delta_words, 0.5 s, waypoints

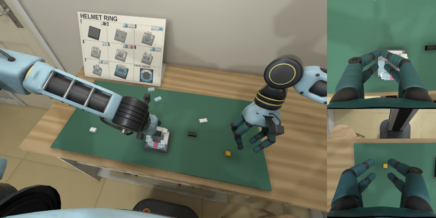R 252 423 186, -7 93 -36, -98 -1 19, 27, tips 19 -22 131, 19 21 131, -19 22 131, -19 -22 131. L -51 486 271, 11 93 36, 98 -4 -19, 0, tips 19 5 131, 19 -8 131, -19 -14 131, -19 14 131. Base. Head 10 53. Camera 1354, 0 80 59, 100 0 0

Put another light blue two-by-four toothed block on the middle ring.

R right 0 open 1t500500500i500500500m500501500r500500500 L right 0 open 19t500515500i500488500m500494500r500506500 B500500500 E501500
